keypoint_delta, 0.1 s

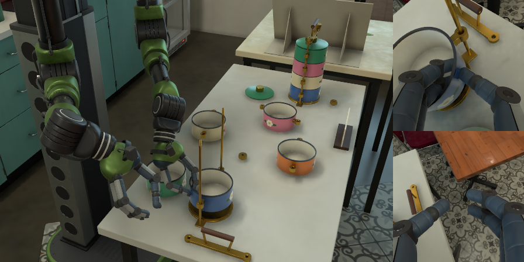R -104 627 661, 53 71 -47, -66 0 -75, 22, tips 0 -20 145, 12 19 147, -12 19 147. L -20 768 876, 53 66 -54, -84 35 -40, 0, tips 0 8 144, 12 -8 147, -12 -6 146. Base. Camera 842, 0 55 84, 100 0 0

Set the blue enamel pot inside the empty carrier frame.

R500500500497500497503500504t500501500i500500500m500500500 L500524500499501500499501500t500484492i500519490m500513494
